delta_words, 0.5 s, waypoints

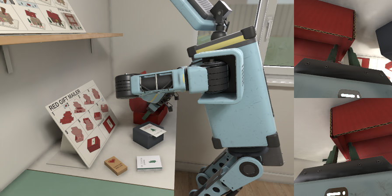R 77 477 1225, -52 83 20, -34 1 -94, 32. L 0 476 1008, -52 83 19, -35 -1 -94, 32. Base. Camera 535, 1 34 94, 100 -2 0

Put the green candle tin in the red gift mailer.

R right 4 up 55 away 21 cw 2 open 8 L left 7 up 60 near 16 ccw 2 tipright 1 open 10
